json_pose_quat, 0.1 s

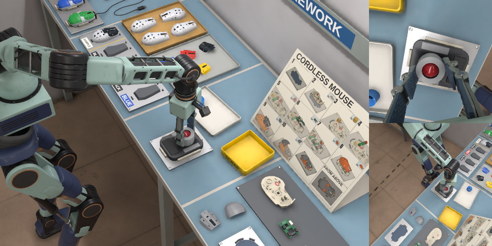R 434 -344 58, 0 -1 -100, -89 -46 0, 53. Camera -139 -1243 1334, 35 56 -75, 85 -53 0
{"arm": {"position": [0.434, -0.344, 0.058], "rotation": [0.004, 0.855, -0.518, 0.003], "gripper": 0.053}}

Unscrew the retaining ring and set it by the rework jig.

{"arm": {"position": [0.434, -0.344, 0.055], "rotation": [0.003, 0.952, -0.307, 0.004], "gripper": 0.044}}
